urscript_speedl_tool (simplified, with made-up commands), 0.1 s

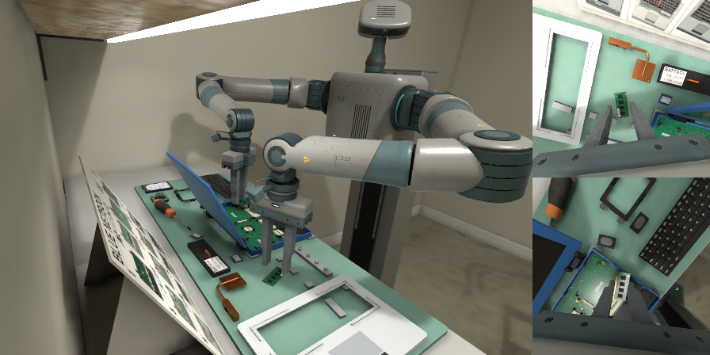R -69 414 928, 0 100 0, 48 0 88, 28. L 46 414 582, 0 100 0, -85 0 53, 40. Base. Camera 462, 2 34 94, 100 -6 0

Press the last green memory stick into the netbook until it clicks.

right: speedl(in_tool([-0.125, -0.006, -0.041, 0.01, -0.01, 0.99]), a=5)
right: rq_move(255)
left: speedl(in_tool([0.000, 0.000, 0.000, 0.00, 0.00, 0.00]), a=5)
left: rq_move(175)
set_base([0.000, 0.000, 0.00])
